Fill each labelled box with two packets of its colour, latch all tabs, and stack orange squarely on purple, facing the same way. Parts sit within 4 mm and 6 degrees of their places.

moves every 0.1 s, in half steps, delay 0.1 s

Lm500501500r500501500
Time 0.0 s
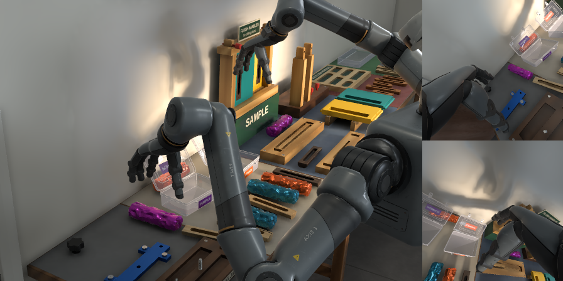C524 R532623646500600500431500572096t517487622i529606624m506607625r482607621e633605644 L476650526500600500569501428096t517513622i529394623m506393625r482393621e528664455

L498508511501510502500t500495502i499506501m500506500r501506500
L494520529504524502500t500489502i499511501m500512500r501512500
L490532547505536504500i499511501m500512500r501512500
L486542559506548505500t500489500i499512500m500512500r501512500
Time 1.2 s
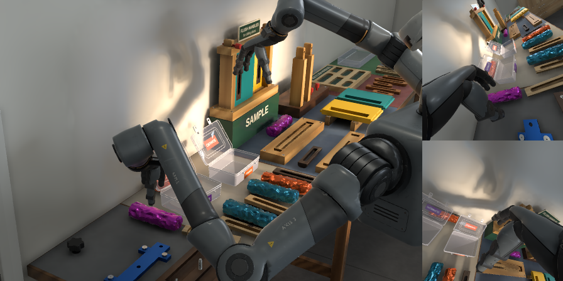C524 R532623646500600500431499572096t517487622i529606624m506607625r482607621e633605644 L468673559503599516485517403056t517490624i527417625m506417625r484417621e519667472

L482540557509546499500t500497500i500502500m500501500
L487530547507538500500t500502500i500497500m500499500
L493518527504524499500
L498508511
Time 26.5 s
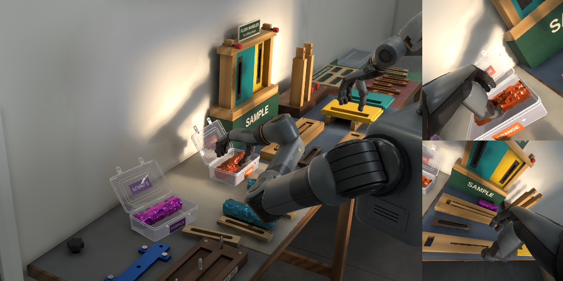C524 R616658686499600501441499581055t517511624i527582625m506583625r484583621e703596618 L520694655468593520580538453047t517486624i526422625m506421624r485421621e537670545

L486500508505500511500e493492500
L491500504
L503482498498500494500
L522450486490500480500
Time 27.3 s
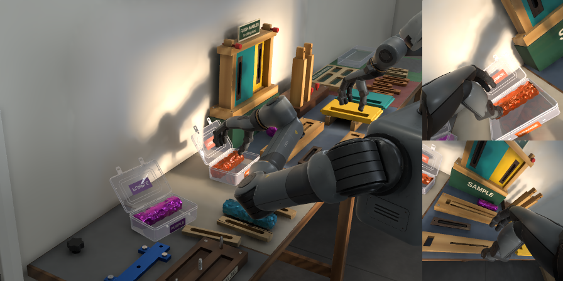C524 R616659686499600500441499581055t517511624i527582625m506583625r484583621e703596618 L518681646478596515583527450047t517486624i526421625m506421624r485421621e531666543

L425476394493504490500e451516412
L424478395494502492500e457512410
L425478396494502495500
L423478398494504495500
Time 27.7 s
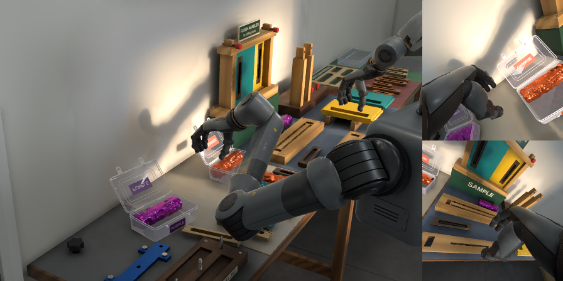C524 R616659686499600500441499581055t517511624i527582625m506583625r484583621e703596618 L504676627484598512583520447047t517486624i526421625m506421624r485421621e520669525

L423478398495504494500
L425478396494504492500
L428476397494504492500e483488416
L430476397495502494500e487484418
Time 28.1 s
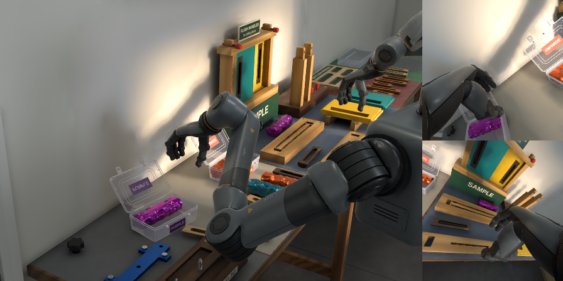C524 R616658686499600500441499581055t517511624i527582625m506583625r484583621e703596618 L486670602490599508582513444047t517486624i526421625m506421624r485421621e515669506

L432478393495502494500
L439478389494504492500
L448476387493504493500
L455476384494504495500
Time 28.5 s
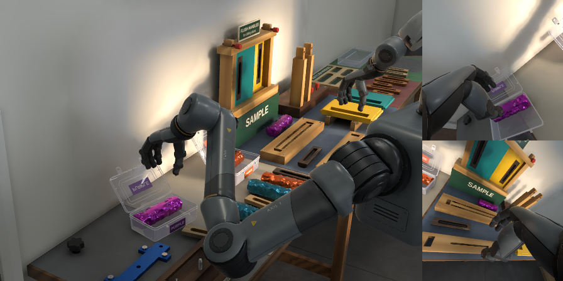C524 R616658686499600500441499581055t517511624i527582625m506583625r484583621e703596618 L474666581494600506581508441047t517486624i526421625m506421624r485421621e513667488

L463478381495504494500
L471480378495502494500
L479482389494502495500
L487484411494502495500
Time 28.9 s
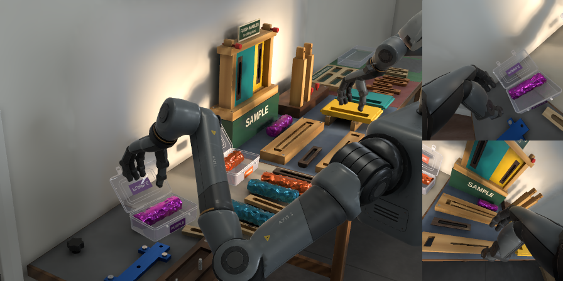C524 R616658686499600500441499581055t517511624i527582625m506583625r484583621e703596618 L465661552499600502579502439047t517486624i526421625m506421624r485421621e517665472

L492488444
L497496475
L499500496
hold
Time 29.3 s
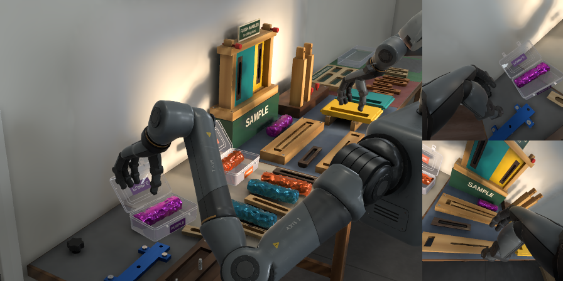C524 R616658686499600500441499581055t517511624i527582625m506583625r484583621e703596618 L464659542501600500579500438047t517486624i526421625m506421624r485421621e520665466

hold
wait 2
R495500496498500501500
R482502489495500506500
R464506477491498514500
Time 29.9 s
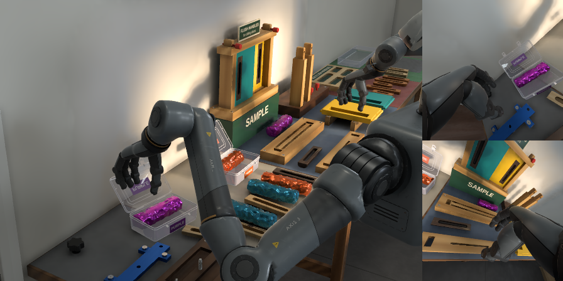C524 R616658686499600500441499581055t517511624i527582625m506583625r484583621e703596618 L464659542501600500579499438047t517486624i526421625m506421624r485421621e520665466

R446508463485496521500
R428508449480496527500
R414506436474498532500
R403502425467498539500
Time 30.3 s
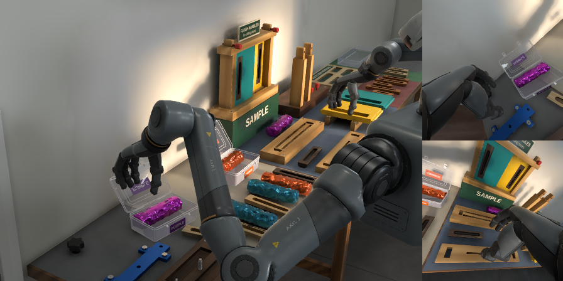C524 R604660678485598490440499580055t517511624i527582625m506583625r484583621e702598621 L464659542501600500579499438047t517486624i526421625m506421624r485421621e520665466

R395492413460500544500
R392482406452504547500
R388472401444506548500
R392464403436510549500e471536536
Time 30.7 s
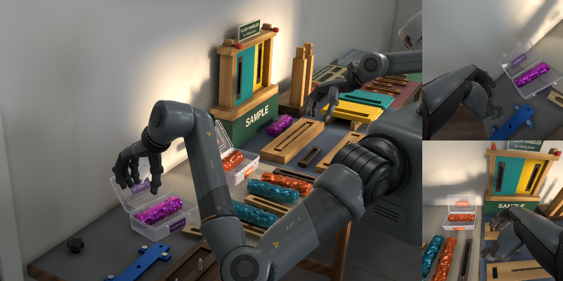C524 R581658659457582463439503579055t517511624i527582625m506583625r484583621e699604627 L464659542501600500579499438047t517486624i526421625m506421624r485421621e520665466

R399456408430516546500
R408450421422524542500
R416452440413528536500
R424456464408534530500
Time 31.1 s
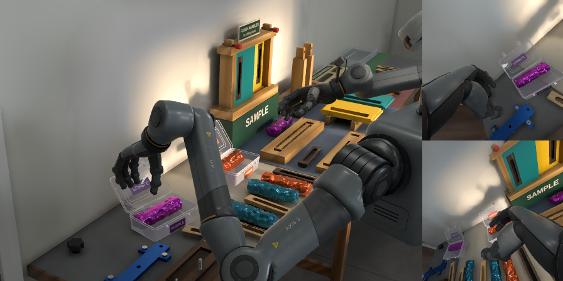C524 R558647639430537439444525579055t517511624i527582625m506583625r484583621e692612635 L464659542501600500579499438047t517486624i526421625m506421624r485421621e520665466

R433466492405540522500
R440478519402548515500e459540525
R449494545399554507500e458544521
R459516567397558501500e459546518
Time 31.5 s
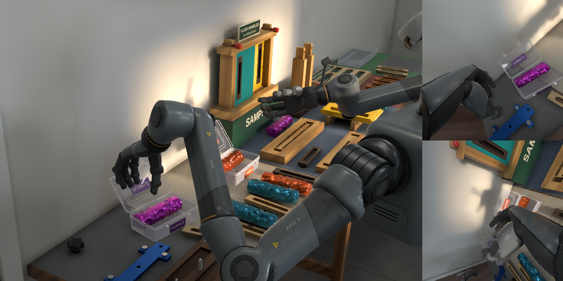C524 R542637637412482456456567560055t517511624i527582625m506583625r484583621e684623641 L464659542501600500579499438047t517486624i526421625m506421624r485421621e520665466

R474530586396562496500e461544514
R486546597395566495500e463546510
R501556593393570492500e463546507
R514568581393570489500e466540505
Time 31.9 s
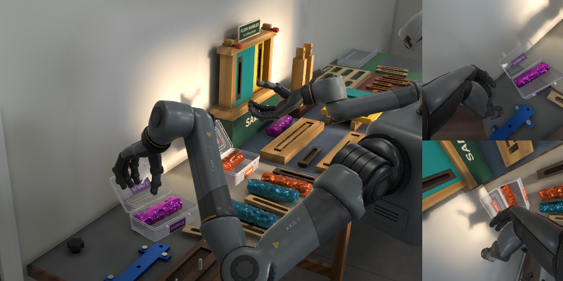C524 R536643656406472518473596509055t517511624i527582625m506583625r484583621e675632644 L464659542501600500579499438047t517486624i526421625m506421624r485421621e520665466

R524576557395566485500e465538503
R531580529398562482500e468538501
R534580500399556480500e472536498
R536572474404550476500e473532497
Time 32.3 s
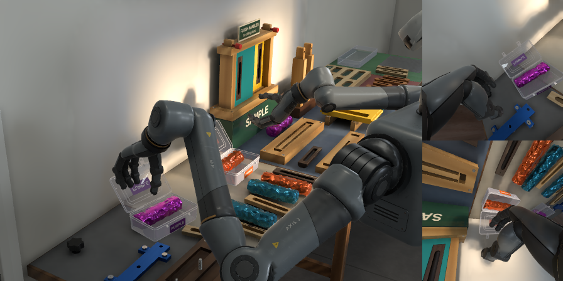C524 R540658670424509564473585455055t517511624i527582625m506583625r484583621e668641645 L464659542501600500579499438047t517486624i526421625m506421624r485421621e520665466

R536562451408544473500e472534496
R536548437416536472500e475534493
R533532429423528472500e478530494
R531518428429520470500e478526494
